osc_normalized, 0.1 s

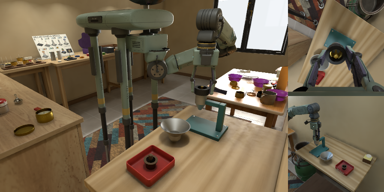R 553 -147 172, 0 0 -100, 89 46 0, 54. Camera 814 -797 417, -60 70 -38, 76 65 -2

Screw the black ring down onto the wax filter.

[0.000, 0.000, 0.000, 0.000, 0.000, 0.000, -0.09]
